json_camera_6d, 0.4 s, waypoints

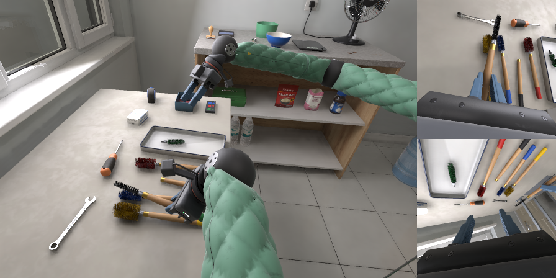R -67 -129 774, -59 81 3, 49 38 -78, 55. L -81 154 540, -57 46 68, 36 -61 71, 16. Camera 577, 4 -81 -59
{"right": {"position": [-0.067, -0.129, 0.774], "rotation": [0.644, 0.445, 0.622, 0.492, 0.383, -0.782], "gripper": 0.055}, "left": {"position": [-0.081, 0.154, 0.540], "rotation": [-0.743, -0.644, -0.184, 0.357, -0.613, 0.705], "gripper": 0.016}}

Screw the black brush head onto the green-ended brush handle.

{"right": {"position": [-0.121, -0.079, 0.842], "rotation": [0.710, 0.478, 0.517, 0.237, 0.529, -0.815], "gripper": 0.055}, "left": {"position": [-0.079, 0.204, 0.568], "rotation": [-0.827, -0.468, -0.311, 0.037, -0.597, 0.801], "gripper": 0.000}}
